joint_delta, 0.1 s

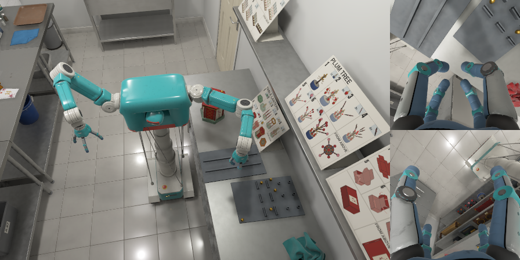R joints 12 144 0 118 -35 78 109, 294 -385 1283, 0 0 -100, 0 100 0, 126, tips 0 -73 123, 72 0 123, 0 72 123, -72 0 123. L joints 76 72 -58 78 -86 102 108, 508 434 1175, -1 0 -100, 9 100 -1, 30, tips 0 22 123, 21 0 123, 0 -22 123, -22 0 123. Torso joints 560. Base. Camera 1154 85 2451, -58 9 -81, 15 99 0

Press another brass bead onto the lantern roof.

R503500498502500500501500 L500501500502500500501501t500500500i500500500m500500500r500500500 B554500500
